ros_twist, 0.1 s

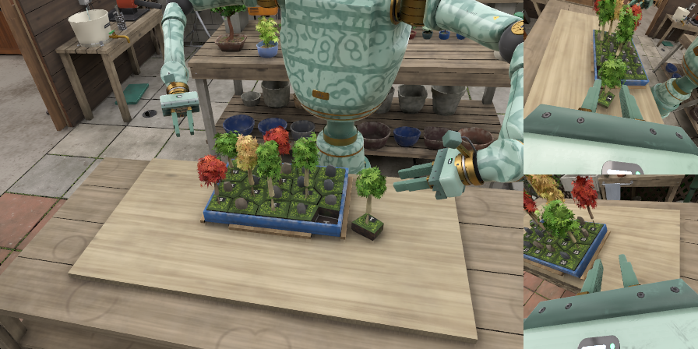R 507 -252 157, 60 64 -48, 75 -65 7, 30. L 485 388 210, 12 -87 -48, -99 -14 1, 34. Base. Camera 1193 585 794, -61 -50 -62, -58 81 -9

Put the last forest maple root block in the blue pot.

right_twist: {linear: {x: 0.000, y: 0.000, z: 0.000}, angular: {x: 0.00, y: 0.00, z: 0.00}}
right_gripper: {position: 0.030}
left_twist: {linear: {x: 0.011, y: -0.025, z: -0.180}, angular: {x: 0.07, y: 0.02, z: -0.34}}
left_gripper: {position: 0.034}
cmd_vel: {linear: {x: 0.000, y: 0.000}, angular: {z: 0.00}}
